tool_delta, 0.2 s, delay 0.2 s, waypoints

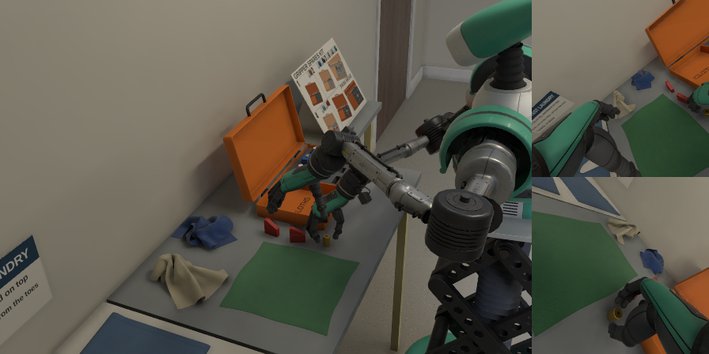R 104 1006 1348, 0 100 -1, -100 0 -8, 35, tips 15 22 124, 23 72 126, 7 71 126, -10 40 66, -21 39 60. L 30 776 1147, 0 100 0, 90 0 -43, 96, tips 15 12 123, 21 -106 124, 4 -106 125, -13 -107 122, -28 -104 102. Base. Camera 1838, -3 51 86, 100 6 0

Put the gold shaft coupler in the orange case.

R500500500500500500487t500506500i500492500m500494500r500499500l501499500 L499500500 B500500500
